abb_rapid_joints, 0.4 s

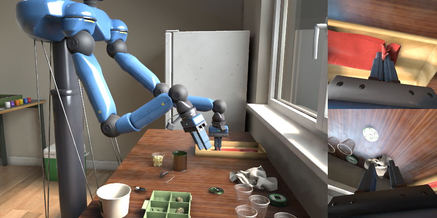R joints 8 16 108 4 -96 -47, 598 -276 900, 46 0 -89, -57 76 -30, 31. L joints -14 45 41 0 -85 106, 658 76 773, 0 0 -100, -100 -3 0, 6. Torso joints 627. Base. Camera 619 -1282 1215, -17 97 -17, 98 17 0
T_ROB_R: MoveAbsJ [8.3,15.8,107.9,3.9,-96.3,-47.0], vmax, fine, tool0;
T_ROB_R: g_MoveTo 30.7;
T_ROB_L: MoveAbsJ [-13.6,44.7,40.6,-0.3,-85.3,105.6], vmax, fine, tool0;
T_ROB_L: g_MoveTo 6.2;
Set_torso [627.3];
Set_base [0.0,0.0,0.0];

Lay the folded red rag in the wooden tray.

T_ROB_R: MoveAbsJ [8.3,15.9,107.8,3.9,-96.3,-47.0], vmax, fine, tool0;
T_ROB_L: MoveAbsJ [-13.6,44.6,39.9,0.0,-84.6,105.5], vmax, fine, tool0;
T_ROB_L: g_MoveTo 4.6;
Set_base [0.0,-0.1,0.0];
